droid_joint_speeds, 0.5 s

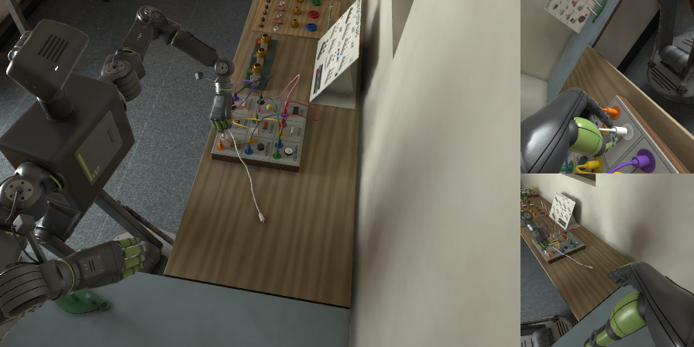R joints 72 74 -24 106 -52 98 -162, 323 -279 452, -31 38 -87, 77 64 1, 96, tips 15 -12 123, 21 106 124, 4 106 125, -13 107 122, -28 104 102. L joints 97 108 -119 111 121 -60 -107, 266 415 90, 23 0 -97, 0 100 0, 1, tips 15 -35 124, 16 -59 125, 6 -44 74, -10 -40 66, -21 -39 59. Torso joints 470. Base. Camera 722 -526 1247, -18 56 -81, 94 34 2

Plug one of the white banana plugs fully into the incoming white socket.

[0.00, 0.00, 0.00, 0.00, 0.00, 0.00, 0.00, 0.00, 0.000, 0.000, 0.000, 0.000, 0.000, 0.000, 0.000, 0.000, 0.000, 0.000, 0.000, 0.000, 0.000, 0.000, 0.000, -0.01, -0.01, -0.03, -0.01, 0.01, 0.03, -0.02, 1.00, 0.000, -0.021, -0.006, 0.002, 0.022, -0.006, 0.000, 0.002, -0.005, 0.000, -0.002, -0.005, 0.000, 0.001, -0.001, 0.000, 0.000, 0.000, 0.000]
